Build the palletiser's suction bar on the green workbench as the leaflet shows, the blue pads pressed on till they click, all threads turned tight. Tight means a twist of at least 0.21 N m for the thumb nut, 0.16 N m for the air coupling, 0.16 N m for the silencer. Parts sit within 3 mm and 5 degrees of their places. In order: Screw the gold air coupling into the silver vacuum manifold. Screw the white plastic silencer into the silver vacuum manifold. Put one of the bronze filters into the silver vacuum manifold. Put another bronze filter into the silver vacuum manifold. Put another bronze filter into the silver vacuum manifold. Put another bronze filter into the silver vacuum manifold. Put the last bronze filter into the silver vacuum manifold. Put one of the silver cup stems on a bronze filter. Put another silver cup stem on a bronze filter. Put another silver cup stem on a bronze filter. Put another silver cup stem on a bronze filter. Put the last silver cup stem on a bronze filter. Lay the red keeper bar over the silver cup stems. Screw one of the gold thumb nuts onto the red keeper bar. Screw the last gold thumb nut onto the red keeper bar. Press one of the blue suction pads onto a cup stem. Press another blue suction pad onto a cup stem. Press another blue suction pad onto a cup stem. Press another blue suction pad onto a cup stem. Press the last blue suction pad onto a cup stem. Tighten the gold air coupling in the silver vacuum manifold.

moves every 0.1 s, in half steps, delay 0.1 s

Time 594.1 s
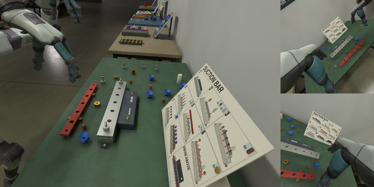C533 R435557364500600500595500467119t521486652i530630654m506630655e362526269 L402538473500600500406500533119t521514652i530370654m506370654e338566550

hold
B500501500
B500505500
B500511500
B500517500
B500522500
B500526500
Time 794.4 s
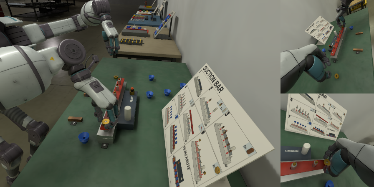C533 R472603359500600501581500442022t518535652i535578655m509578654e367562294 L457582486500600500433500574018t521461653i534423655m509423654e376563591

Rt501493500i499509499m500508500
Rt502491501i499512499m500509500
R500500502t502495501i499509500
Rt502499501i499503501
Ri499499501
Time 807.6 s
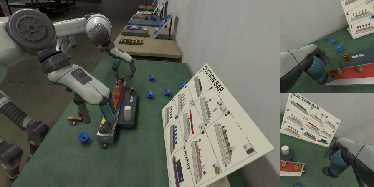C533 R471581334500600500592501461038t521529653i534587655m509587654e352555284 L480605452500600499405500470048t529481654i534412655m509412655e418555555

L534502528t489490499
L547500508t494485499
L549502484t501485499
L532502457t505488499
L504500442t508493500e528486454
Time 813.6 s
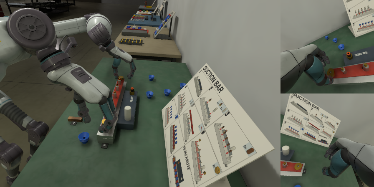C533 R471580335500600500592500461038t521529653i534587655m509587654e352554284 L480606455499600500404499471049t519481654i534412655m509412655e416555557

L503494527t504486499
L481486507t504486498
L462482485t502491499e498484500
L469490482t500502500
Lt499506501
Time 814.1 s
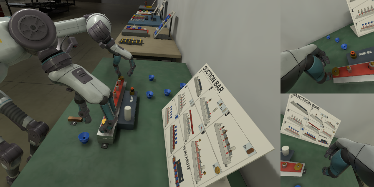C533 R472581335500600500592500461038t521529653i534587655m509587654e352554284 L477603457500600500404500471033t522466652i534412655m509412655e414553559

Lt499506501
L502500502
L500500498500498500500t500498500i500502500m500502500
L498502489500484500500t500494500i500505500m500506500
L498506479500470500500i500505500
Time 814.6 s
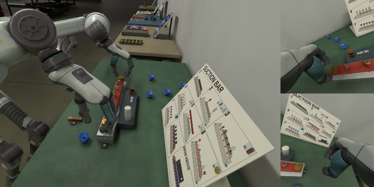C533 R471581335500600500592500461038t521529653i534587655m509587654e352554284 L476603457500600500405500469037t521471653i534413655m509412655e416553557

L499508473500466500500t500495500i500505500m500506500
L498510475500468500500t500501500i500505500m500506500
L499508482500474500500i500505500m500506500
L500504486502480500500t502500500i500505500m500506500
L500502490502486500500i500505500m500506500e512488480
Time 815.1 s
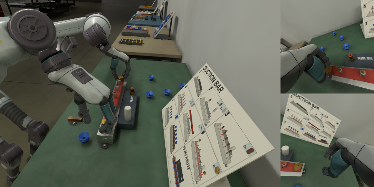C533 R471581335500600500592500461038t521529653i534587655m509587654e352554284 L475605451500600499417499444026t521468654i534421655m509422655e423553546

L499502494500492500500i500501500m500506500e506492487
Lt500494499i500503499m500503499
L498502498t501483496i499508497m499507496
L499502496500500500500t502474492i498513496m499512493
Lt503473491i498514495m499513493
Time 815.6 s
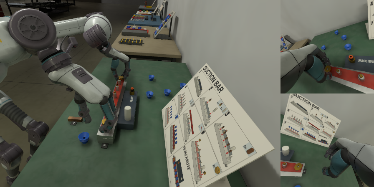C533 R471581335500600500592500461038t521529653i534587655m509587654e352554284 L476605451500600499420500440019t521464653i534424654m509425655e424552544

Lt503474491i498514495m499515493
Lm499514494
L500500498500504500500
L500500498500524500500
L500500498500548500500
L500500500500560500500e466510553
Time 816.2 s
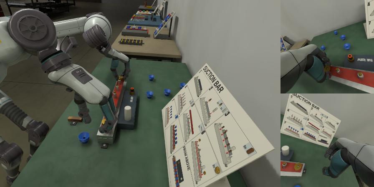C533 R471581334500600500592500461038t521529653i534587655m509587654e352554284 L475605450500600500414500449017t521462652i535425654m508425654e422553549

L500500500500562500500t502481495i497511497m500511496
L500500500500562500500t502480494m500512495
L500500500498562502500t503477493i497513496m500513495e460514552
Re502506500 L500500500498560502500t503474492i497514495m500514494
L500500500498560500500
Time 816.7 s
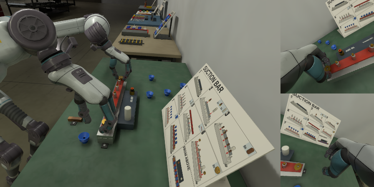C533 R472581335500600500592500461038t521529653i534587655m509587654e352554284 L476605450499600501400499504017t522463653i534425655m508426655e412556562

L500502500498560500500t502477492i498513495m500512494
L500502500498560502500t502476492i498514495m500513494e472512534
L498502500498560502500t502474491
L498502498498562502500t500480494i498511497m500510496
L498502498500562502500t499481494m500509496
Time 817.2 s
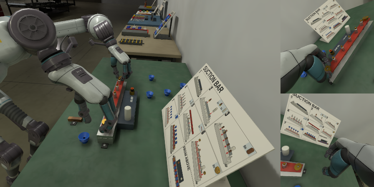C533 R472581335500600500592500461038t521529653i534587655m509587654e352554284 L476605450500600501417500556017t524463653i534424654m508426654e406560569

Re502500500 L498502498500558502500t499478493i498513496m500510496e495504505
L498502498498536500500t498475492i497515495m500511495
Lt497474491m500511495
L496502497500504502500t495474491i497515494
hold
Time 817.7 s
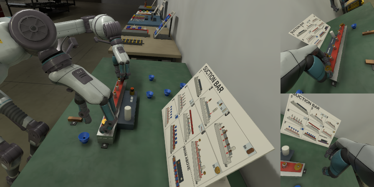C533 R472581335500600500592500461038t521529653i534587655m509587654e352554284 L476605451501600500439501579017t526463653i534424655m508428654e405560570

hold
L498500500t495480494i498512497m500508497
L498498500500500500500t498493498i499504499m500503499
L498498500t500501500i499500500m500499500
L500496500i500500499
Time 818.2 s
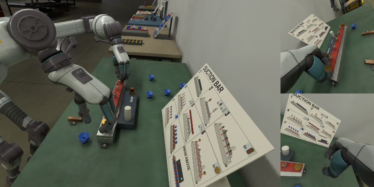C533 R471581335500600500592500461038t521529653i534587655m509587654e352555284 L476605451500600500439500579019t527464653i534423655m508427655e405560570

Lt500501500i500499500
L498496500m500499500
Lt499502500i500498500m500497500
Lt498506499i500493499m500491499
Lt496509500i500490499m501485499
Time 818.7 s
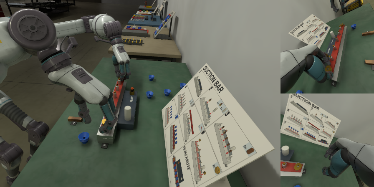C533 R471581335500600500592500461038t521529653i534587655m509587654e352554284 L476604451500600500439500579026t526468653i534419655m508422655e405560570

Lt496506500i500493500
L502500500t497500500i500499500m501496500
R500500488500496500500 L508492501500496500500t498501500i500498500m501498500
R499500473500492500500 L518484501500490500500t499505500i500495500m500496500
R496500451500486500500 L536480504500482500500t499507500i500492500m500493500
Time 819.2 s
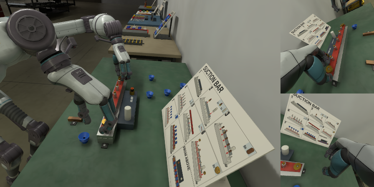C533 R471581332500600500593500464038t521529653i534587655m509587654e351555283 L478603451500600500437500577043t522474653i534411654m509410654e406560569

R498500433500480500500 L558482506500476500500
R496502416500478500500e458512474 L581486510500472500500t500502500
R497502412500476498500e459510477 L598492511502472500500
R498500420500476498500 L603496514502472498500
R497500435502478500500 L603500514500472498500
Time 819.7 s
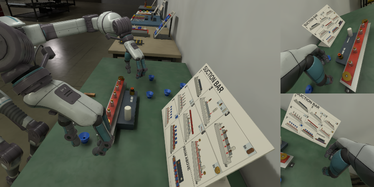C533 R470580312500600499599500483038t521529653i534587655m509587654e341558277 L499599453499600500420499560053t521479653i534405654m509405654e413556561

R498502455502482500500 L605506516500472498500
R499500469500484500500 L607506517500472498500e537492454
R500500486e492502497 L605508514501472496500e537490452
L603508514501472496500e538494444
R500496500500500498500 L603508514500472498500e539498438
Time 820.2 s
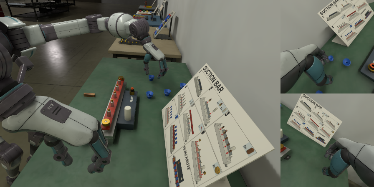C533 R470581304500600500600500495038t521529653i534587655m509587654e339560276 L527601457499600499408499538053t521479653i534405654m509405654e422555548

L605514516502470498500e538502434
R500500500 L605516514503470496500e537500429
L603518512503472496500e536502423
L597520513501472496500e537502419
L587524511501472496500
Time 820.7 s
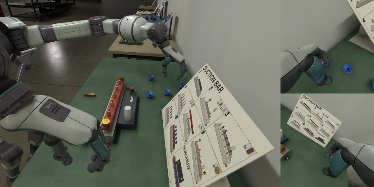C533 R470581305500600500600500495038t521529653i534587655m509587654e338560276 L554605461498600499401498513053t521479653i534405654m509405654e433556527

L573524511503472496500
L556524506503472496500
L536522504503476496500
L520518503501480496500
L508510503500488498500
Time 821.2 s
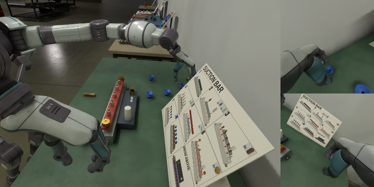C533 R470581304500600500600500495038t521529653i534587655m509587654e338560276 L567611463499600499401499490053t521479653i534405654m509405654e438559512

L502504500
L500500498502498498500
hold
hold
L507520505t500498500
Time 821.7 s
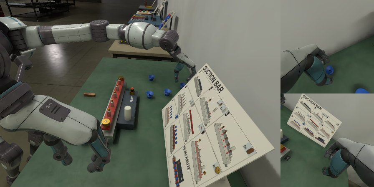C533 R470581304500600500600500495038t521529653i534587655m509587654e338560276 L567612463500600500401500487053t521479653i534405654m509405654e438559511

L515538509t500495500i500504500m500504500
L513542506t500495500
L508530501t500496500i500505500m500504500
L500518500t500496500i500504500m500504500
L498510500i500504500m500504500
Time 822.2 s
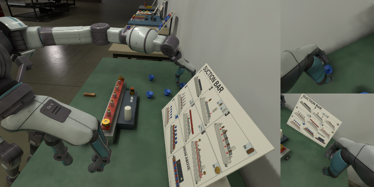C533 R470581305500600500600500495038t521529653i534587655m509587654e338560276 L570620464500600500401500487043t522473653i534410654m509409654e439563509

Lt500497500i500504500m500504500
L500502500t500497500i500504500m500504500
L502502500t500497500i500504500m500504500
Lt500496500i500504500m500504500
Li500504500m500504500
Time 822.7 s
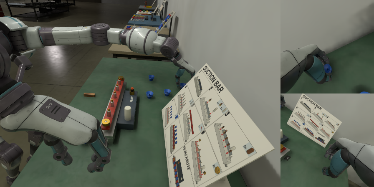C533 R470581305500600500600500495038t521529653i534587655m509587654e338560276 L570621464500600500401500487033t522469653i534416654m509416654e439564509

Lt499501500i500504500m500500501
Lt500497499i499501500m500501500
Lt500490498i499503499m500503499
Lt502483496i499505498m500506497
Lt501488497i499505498m500505498
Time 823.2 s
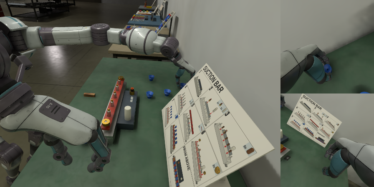C533 R470581305500600500600500495038t521529653i534587655m509587654e338560276 L570621464500600500401500487029t522467653i533417654m509417654e439564509

Lt501489498i499506499m500506499
Lm500506499
L498498500t501489498i499507499m500506498
L491490494t501488497e499486508
L482478487t501487497
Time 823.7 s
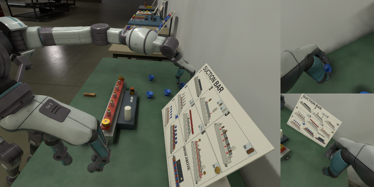C533 R470581305500600500600500495038t521529653i534587655m509587654e338561275 L569620464500600500401500487029t522467653i533418655m509417654e439563510

L466468474
L450464461m500506498
L432462447t501486497i499508498m499507498
L421462439t501484496e486466534
L414462434e487468528
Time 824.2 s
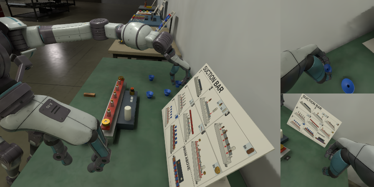C533 R470581305500600500600500495038t521529653i534587655m509587654e338560275 L555611453501600500401501487029t522467653i533418655m508417654e436556519

L412464432e488470520
L412470432i499509498e492474513
L414470432e493474505
L412472432e496478499
L413472430e497476493
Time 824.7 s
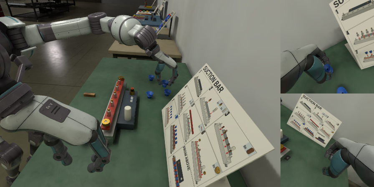C533 R470581305500600500600500495038t521529653i534587655m509587654e338560276 L531602435501600500401501487028t522466653i533418655m508417654e433549523

L411474430e498476489
L411474430e501478482
L413476430e502478478
L413476428e503474470
L411478428e504476468
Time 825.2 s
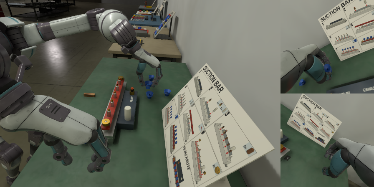C533 R470581305500600500600500495038t521529653i534587655m509587654e338560276 L508595416501600500401500487028t522466653i533418655m508417654e433542518

L409478429e505476462
L409482429e505478460
L411484430e506480452
L416488433e504478452
L424494438e504482454
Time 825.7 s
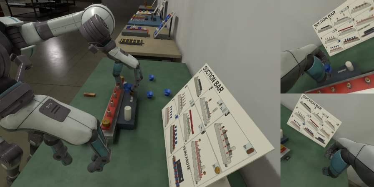C533 R470581305500600500600500495038t521529653i534587655m509587654e338560276 L484591398500600500401500487028t522466653i533418655m508417654e434536508

L436498448e505490462
L450502461e504492468
L470510476
L484512487
L495508495
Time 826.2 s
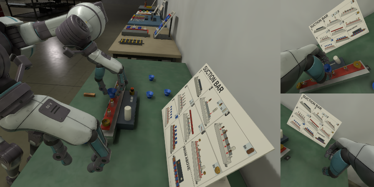C533 R470581305500600500600500495038t521529653i534587655m509587654e338560276 L473592389500600500401500487028t522466653i533418655m508417654e435535500

L498504498
hold
hold
L500500498498500500500
L503502496498500498500
L503506496
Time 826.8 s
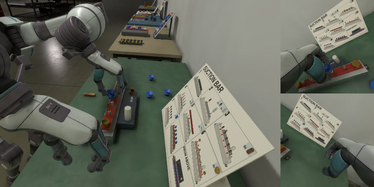C533 R470581305500600500600500495038t521529653i534587655m509587654e338560276 L473592389500600499401500487028t522466653i533418655m508417654e435535500

L502508498
L500508500
L500508500
L500508500
L500508500
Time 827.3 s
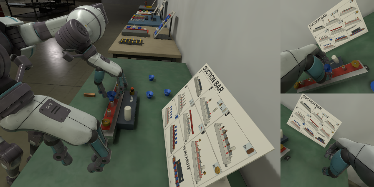C533 R470581305500600500600500495038t521529653i534587655m509587654e338560276 L473594388500600499401500487028t522466653i533418655m508417654e436537500

L500506500
hold
hold
hold
L500504500t501475493i498514496m500512496
L500508500t502465488i498519494m500516494
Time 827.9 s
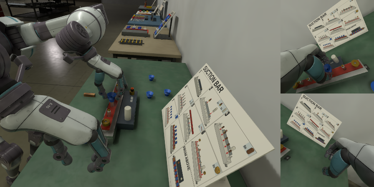C533 R470581305500600500600500495038t521529653i534587655m509587654e338560276 L473595388500600499401500487028t522466653i533418655m508417654e436537500

L500510500t503465487i498519493
L500512500t503463486i498520493m500518493
L500518500
L502522500
L502526500
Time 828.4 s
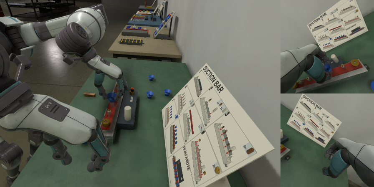C533 R470580305501600500600499495038t521529653i534587655m509587654e338560276 L473596388501600499401501487025t521465652i535420654m509418654e436538500

L502528500t504464487i496517495
hold
hold
L502518498t502481495i498509498m499510497e500500500
L502510500t500500499i500501500m500501500e498494498
L502506500t500501500i500500499m501500500
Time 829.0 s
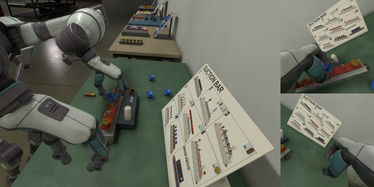C533 R470580305501600500600499495038t521529653i534587655m509587654e338561276 L473597388501600499401501487026t521465653i535420655m508417654e436537500

L502500500i500500499m501500500
L500498500t500499500i500499500m500499500
L500496500t500499500i500498500m500499500
L500496500t500504500i500494500m500495500
L500494500t501509500i499490500m500491500
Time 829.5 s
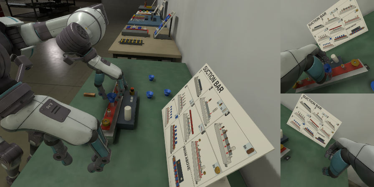C533 R470581305500600500600500495038t521529653i534587655m509587654e338560276 L473596388500600500401500487031t521468653i536417654m509415654e436537500

Lt501511500i498488500m500488499
Lt500507500i499493500m500494500
Lt500502500i499498500m500499500
hold
L500498500t500501500i500499500m500501500
L500486500
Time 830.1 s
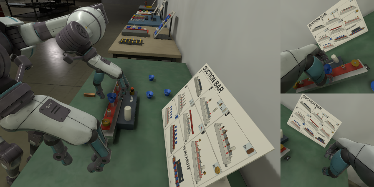C533 R470581305500600500600500495038t521529653i534587655m509587654e338560276 L473596388500600499401500487051t521477653i534407654m509406654e436537500

L504474501m500499500
L516464513
L536464529
L560478549e491494539
L576494562
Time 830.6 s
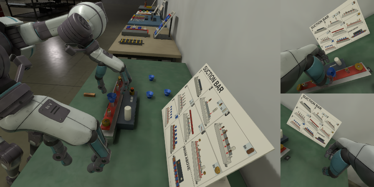C533 R470581304501600500600500495038t521529653i534587655m509587654e338560275 L478588392500600499401500487053t521479653i534405654m509405654e434535505

L584506567
L586510568e496522546
L586516568500500500500e495518542
L584518565e495522540
L582522565e496522534
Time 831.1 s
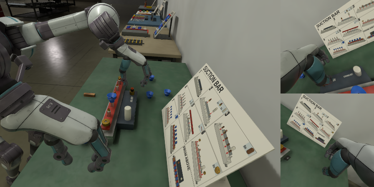C533 R470581305500600500600500495038t521529653i534587655m509587654e338560275 L500590410499600500401499487053t521479653i534405654m509405654e433540516

L584524567e497522530
L582528565e497524526
L582530565e501526518
L580532563e501528516
L578536562e502526513
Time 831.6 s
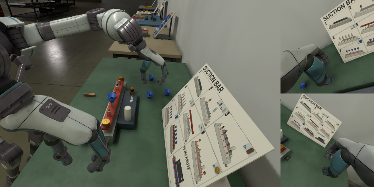C533 R470581305500600500600500495038t521529653i534587655m509587654e338560276 L523597428499600500401499487053t521479653i534405654m509405654e433546522

L573540557e503524507
L564544552
L548544539500500500500
L534538526
L518530513500500498500
